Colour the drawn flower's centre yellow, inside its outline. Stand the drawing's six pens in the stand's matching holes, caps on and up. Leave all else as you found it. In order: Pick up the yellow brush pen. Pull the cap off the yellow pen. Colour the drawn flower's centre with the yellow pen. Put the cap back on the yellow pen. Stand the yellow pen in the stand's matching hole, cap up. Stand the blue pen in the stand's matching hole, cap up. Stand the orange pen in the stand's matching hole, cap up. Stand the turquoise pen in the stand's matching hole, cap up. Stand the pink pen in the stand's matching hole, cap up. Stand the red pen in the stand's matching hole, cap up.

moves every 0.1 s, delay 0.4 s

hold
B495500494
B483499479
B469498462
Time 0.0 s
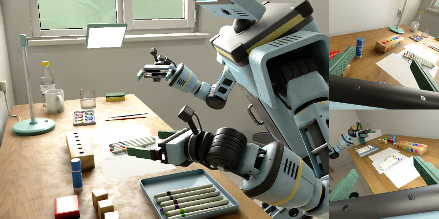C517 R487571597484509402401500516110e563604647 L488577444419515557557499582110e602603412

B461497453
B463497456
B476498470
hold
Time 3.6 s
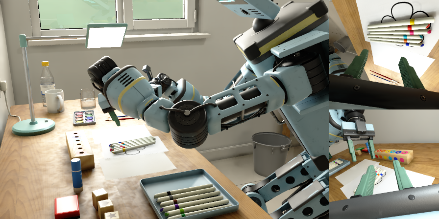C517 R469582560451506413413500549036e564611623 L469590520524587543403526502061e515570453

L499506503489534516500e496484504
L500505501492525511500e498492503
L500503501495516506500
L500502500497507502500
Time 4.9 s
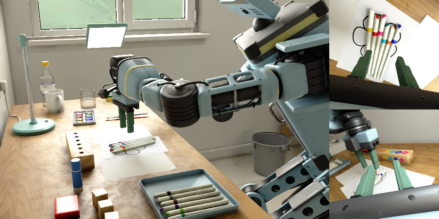C517 R469582560451506413413501549036e564611623 L467599523500600500447500585041e510559462

L498515512
L499514506500501501500
L502511498
L505508492
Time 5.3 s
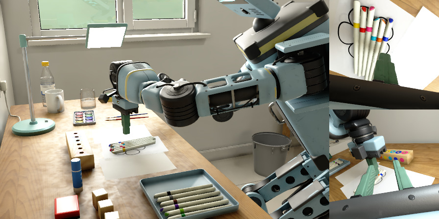C517 R469582560451506413413501549036e564611623 L466605530501600500447501585000e510561468

L508505486
L511501482
L513500479
L513500478
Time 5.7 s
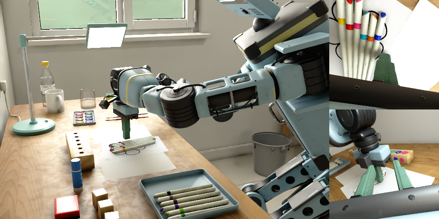C517 R469582560451506413413501549036e564611623 L466611533500600499448501586000e511563471

L513500478
L513500479
L513500479
L512499479
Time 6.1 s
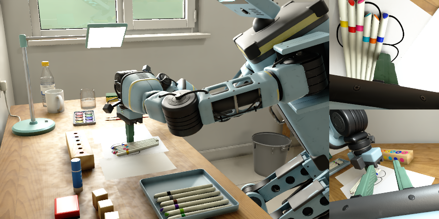C517 R469582560451506413413501549036e564611623 L470612525499600500448500586000e512566461

L510497482e505497479
L508495486500500499500
L505491493
L501489499
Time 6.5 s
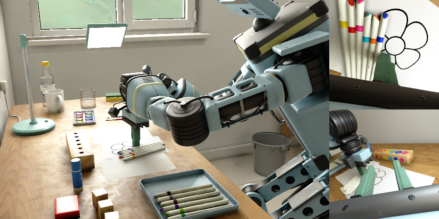C517 R469582560451506413413501549036e564611623 L476612516499600500448500586000e515568450

hold
hold
L500500500
hold
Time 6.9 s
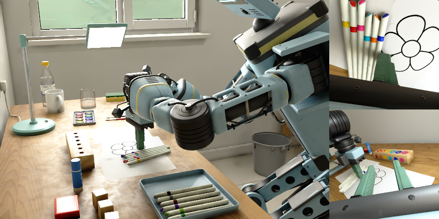C517 R469582560451506413413501549036e564611623 L479610510500600500448500585000e517566444

L500500499
L503501496500499500500
L505503492
L506504489500498500500
L507504488
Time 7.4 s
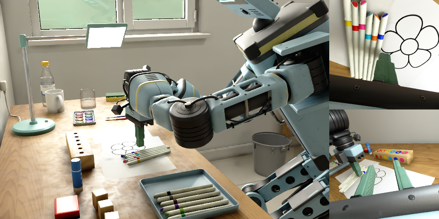C517 R469582560451506413413501549036e564611623 L479608510500600500448500585000e516566444

L506505491500499500500
L504505494
L506504490
L510503484
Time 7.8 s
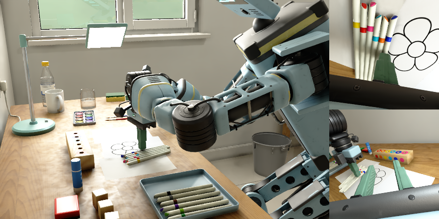C517 R469582560451506413413501549036e564611623 L481609507500600500446500584000e518566441

L513504480
L513503480
L513503480500500499500
L512503481
